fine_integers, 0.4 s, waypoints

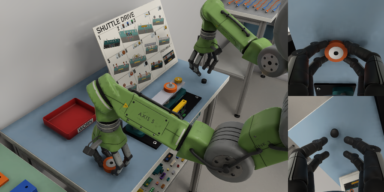R 438 -334 931, 0 1 -100, 50 87 1, 33, tips 18 -25 147, 18 24 147, -18 24 147, -18 -24 147. L 445 250 896, 0 0 -100, 100 0 0, 30, tips 19 23 146, 18 -23 146, -18 -23 147, -18 24 146. Base. Camera 75 637 1530, 45 -67 -59, -82 -57 2
43828,-33376,93093,-8081,-30345,-117,3299,1815,-2454,14705,1842,2445,14656,-1842,2428,14686,-1842,-2392,14677,44479,24994,89555,22228,22121,12,3026,1894,2312,14643,1842,-2314,14625,-1842,-2325,14660,-1842,2352,14628,0,0,0

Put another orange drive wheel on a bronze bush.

43835,-33291,93025,-8114,-30344,-83,3280,1816,-2451,14710,1842,2489,14673,-1842,2449,14694,-1842,-2407,14668,44507,24743,90817,22229,22121,8,1526,1860,937,14196,1842,-368,13995,-1842,-275,13933,-1842,386,13960,-1,-4,2
